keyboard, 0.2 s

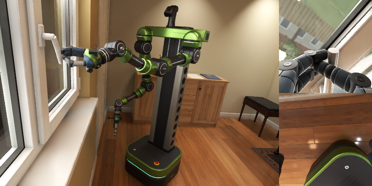R -133 845 1396, -5 100 -7, -11 6 99, 126, tips 0 -75 146, 12 74 147, -12 74 147. L -289 115 680, -93 -2 -36, 29 56 -78, 0, tips 0 -10 135, 12 -4 146, -12 -5 146. Camera 1360, 3 32 95, 100 -10 0

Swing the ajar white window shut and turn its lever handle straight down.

L> d3 f6 s11 k7 q1 l4
